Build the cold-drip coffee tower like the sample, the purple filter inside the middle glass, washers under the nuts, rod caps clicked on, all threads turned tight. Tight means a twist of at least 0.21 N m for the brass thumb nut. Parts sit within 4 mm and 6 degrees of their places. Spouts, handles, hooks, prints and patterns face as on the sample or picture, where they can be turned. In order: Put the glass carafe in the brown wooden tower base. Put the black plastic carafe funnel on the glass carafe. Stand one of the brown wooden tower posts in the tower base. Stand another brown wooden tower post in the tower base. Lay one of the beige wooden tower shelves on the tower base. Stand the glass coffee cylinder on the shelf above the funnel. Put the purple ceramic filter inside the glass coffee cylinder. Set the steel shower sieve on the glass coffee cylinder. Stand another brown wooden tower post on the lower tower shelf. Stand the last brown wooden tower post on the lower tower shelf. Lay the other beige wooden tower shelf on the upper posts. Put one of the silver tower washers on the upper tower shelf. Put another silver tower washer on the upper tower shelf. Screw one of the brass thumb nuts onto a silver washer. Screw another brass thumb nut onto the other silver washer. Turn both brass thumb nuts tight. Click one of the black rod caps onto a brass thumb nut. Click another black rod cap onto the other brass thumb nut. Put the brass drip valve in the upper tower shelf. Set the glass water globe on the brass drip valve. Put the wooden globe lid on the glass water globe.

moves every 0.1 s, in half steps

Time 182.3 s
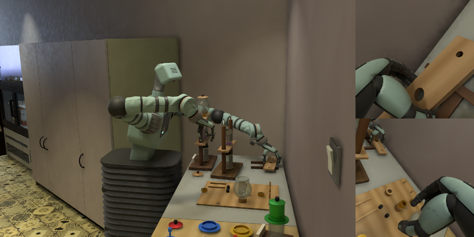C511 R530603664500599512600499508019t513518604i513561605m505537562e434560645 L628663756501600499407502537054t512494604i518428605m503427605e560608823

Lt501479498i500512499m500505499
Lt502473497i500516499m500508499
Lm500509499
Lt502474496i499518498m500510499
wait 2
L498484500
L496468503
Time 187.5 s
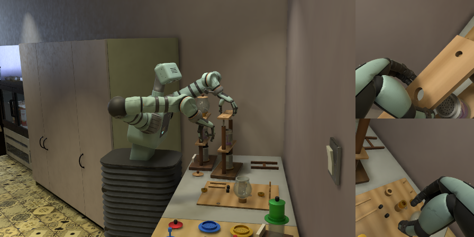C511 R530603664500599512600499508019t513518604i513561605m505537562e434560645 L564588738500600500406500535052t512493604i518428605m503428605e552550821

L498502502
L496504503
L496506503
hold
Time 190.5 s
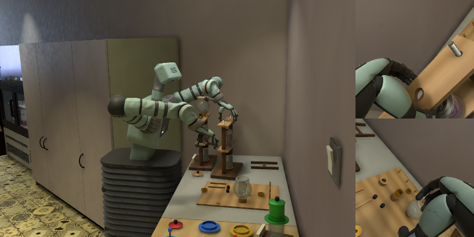C511 R530614655500599510600500496033t513509593i513571596m505537562e433559645 L564597738500600500407500536057t513496604i518426605m503426605e555556821

R499572439494524499500t501511496i501490493 L499464504t500502500i500497500m500497500
R503578438494522501500t501509498i501491497 L500452510t500507500i500493500m500493500
R507580438492522501500t501505499i501494499 L501448518500502500500t500506500i500495500m500496500
R514582441492520501500i500495500 L508454535500504500500t500503500
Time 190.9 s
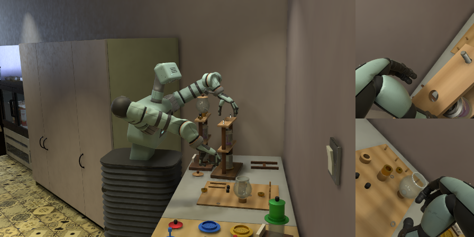C511 R531632641501600506598500480018t514518590i514561591m505537562e438559643 L564588741500600500407500537069t513502604i518420605m503420605e553551823

R523582449494518501500t500499500i500497500 L514462554
R530580464494516501500t499500500 L516472576498502500500
R533580480494512501500t500502500i500499500 L519480594500504500500e495520586
R527576493494510501500t500501499i500497499 L519490604500504500500
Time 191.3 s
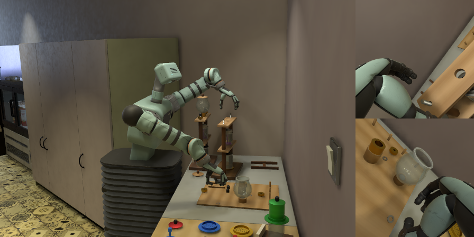C511 R537648634500600503596501470017t514519590i514559592m505537562e450567637 L568583755501600500408501539069t513501604i518420605m503421605e551552839

R518568501494508499500t500501500i500499500 L517500607500504500500
R509552504496506499500t500501500i500498500 L515504607
R501536504i500501500 L511508608502502502500
R498516502i500501500 L509512606502504502500
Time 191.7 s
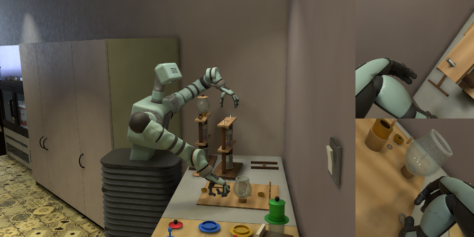C511 R540661634500600501594500466014t514520590i514558591m505537562e457575634 L572585781500600499409501542069t513501604i518420605m503421605e545558861

L509516606
L507518606
L505520605500502500500
L503522605
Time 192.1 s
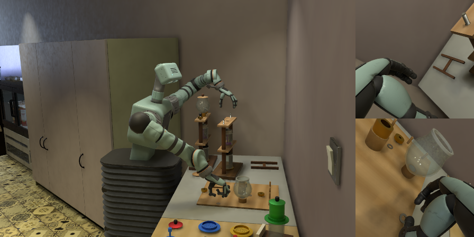C511 R540661634500600500594500466015t514520590i514558591m505537562e457575634 L573589804500600499410501543069t513501604i518420605m503421605e529564880

L498522604
L494524603
L491524599
R498498500 L490522589
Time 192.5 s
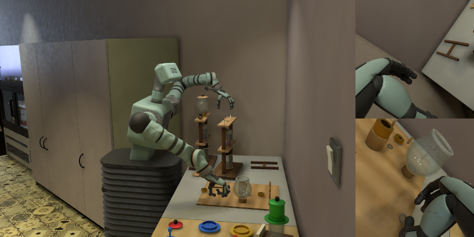C511 R540661634500600500594500466015t514520590i514558591m505537562e457575634 L572595826500600499410501543069t513501604i518420605m503421605e505564891

L487518573
L488514555
L490510536
L495504519
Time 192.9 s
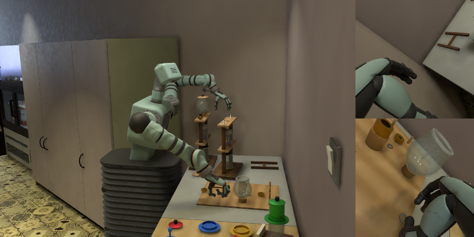C511 R540661634500600500594500466015t514520590i514558591m505537562e457575634 L569598837500600500410501543069t513501604i518420605m503421605e491562893

hold
hold
hold
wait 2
L496498499
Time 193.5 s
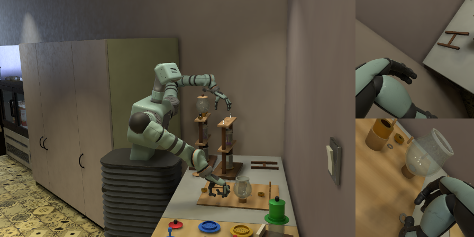C511 R540661634500600500594500466015t514520590i514558591m505537562e457575634 L569599837500600500410500543069t513501604i518420605m503421605e491562893

R498496498
hold
R498498500
hold
hold
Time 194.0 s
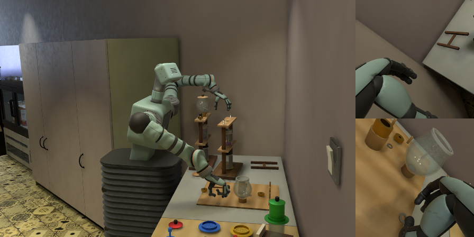C511 R540661634500600500594500466015t514520590i514558591m505537562e457575634 L569599837500600500410500543069t513501604i518420605m503421605e491562893

R498508498
R500518498498500500500
R500524498
R498524498
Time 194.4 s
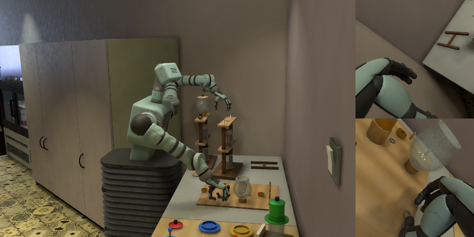C511 R540666633500600500594500466015t514520590i514558591m505537562e459577634 L569599837500600500410500543069t513501604i518420605m503421605e491562893

R498518500
R498512500
hold
R498500502
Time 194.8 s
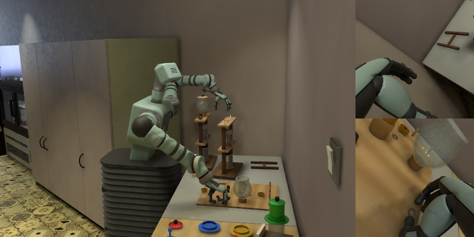C511 R540669633500600499594500466015t514520590i514558591m505537562e460579633 L569599837500600500410500543069t513501604i518420605m503421605e491562893

hold
Ri500500501
Rt501502500i500498501
Rt501505500i500496501
hold
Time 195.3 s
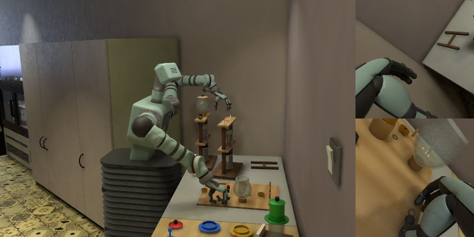C511 R540668633500600499594500466011t515523590i514556591m505537562e460579633 L569599837500600500410500543069t513501604i518420605m503421605e491562893

Ri500495500
Rt500502500i501495500
hold
Rt500502500i501496501
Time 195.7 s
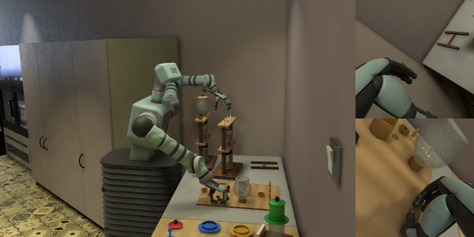C511 R540669633500600499594500466005t515526590i515551591m505537562e460579633 L569599837500600500410500543069t513501604i518420605m503421605e491562893

Rt500502500i500496501
Rt500502500i500496500
Rt500500499i500499499
Rt500502498i500498498m500500498
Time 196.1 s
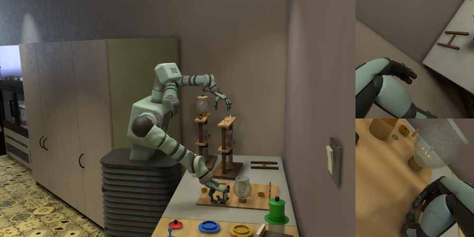C511 R540669633500600499594500466005t515526590i515550591m505537562e460579633 L569599837500600500410500543069t513501604i518420605m503421605e491562893

Ri500498499m500500497
Rt500503499i500497499
Rm500500497
hold
R498496500
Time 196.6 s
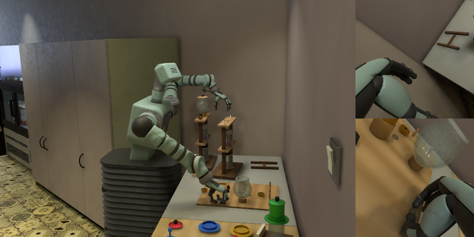C511 R540669634500600499594500466005t514526590i515550591m505537558e460579633 L569599837500600500410500543069t513501604i518420605m503421605e491562893

R498484500m500500497
R498468500
R498446502
R499426504
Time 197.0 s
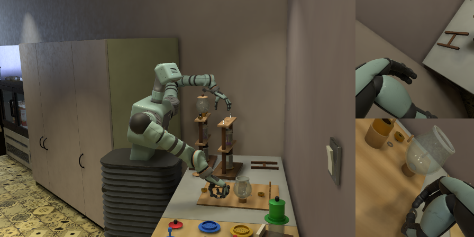C511 R540660634500600499594500466005t514526590i515549591m505537555e457576634 L569599836500600500410500543069t513501604i518420605m503421605e491562893

R500408510
R503400518
R505398526
R508400531
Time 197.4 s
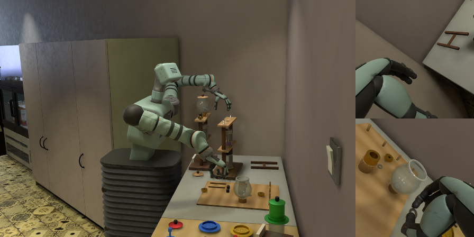C511 R541639638500600499594500466005t514526590i515549591m505537555e451567637 L569599837500600500410500543069t513501604i518420605m503421605e491562893

R509406541502498500500
R511412549
R515418558
R516422568
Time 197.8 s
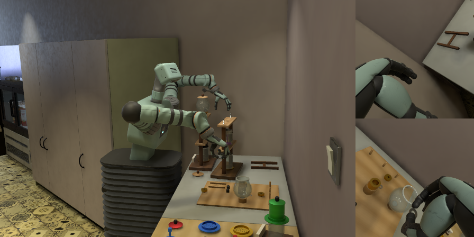C511 R544620650500600500594500467005t514526590i515549591m505537555e450565638 L569599837500600500410500543069t513501604i518420605m503421605e491562893

R520426578500498500500
R521432582
R522438588502498500500e565512490
R523444591e581506496
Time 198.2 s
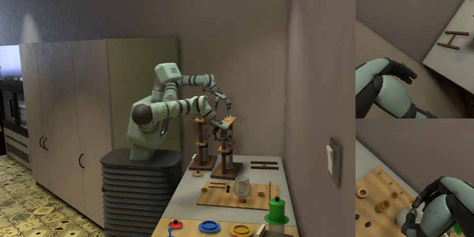C511 R548606668501600500595500468005t514526590i515549591m505537555e460567636 L569599837500600500410500543069t513501604i518420605m503421605e491562893

R523446593500496500500
R523452595
R526456597500498500500
R526458597500498500500
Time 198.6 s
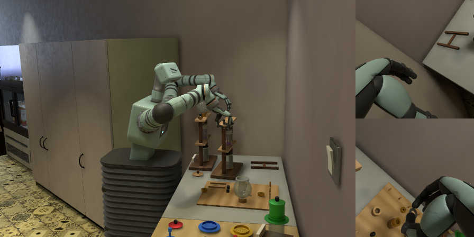C511 R554596689500600500595500470005t514526590i515549591m505537555e481567639 L569599837500600500410500543069t513501604i518420605m503421605e491561893

R524460599502496500500
R524460599502496500500
R524462599
R524464599500496500500
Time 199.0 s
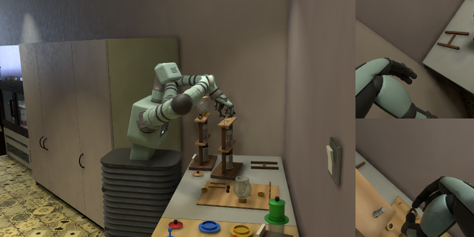C511 R560588711500600500596500472005t514526590i515549591m505537555e501560650 L569599837500600500410500543069t513501604i518420605m503421605e491561893

R524466599
R524468599502496498500
R526470601502496498500
R526472601502496498500
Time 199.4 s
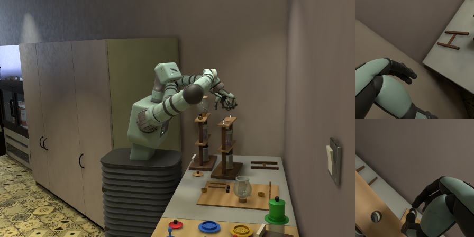C511 R566582734500600500597500475005t514526590i515549591m505537555e515552668 L569599837500600500410500543069t513501604i518420605m503421605e491561893

R524478599502496498500
R523484593502496500500
R520496580502496500500e535504573
R515508562502496498500e530516554
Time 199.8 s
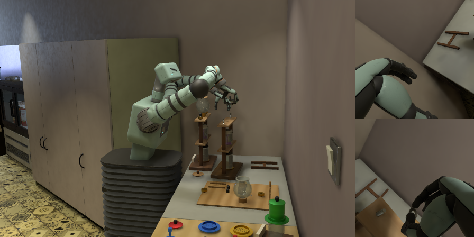C511 R570580754499600500597501477005t514526590i515549591m505537555e523548687 L569599837500600500410500543069t513501604i518420605m503421605e491562893

R509520541
R506528523502498498500
R502534510
R498532500
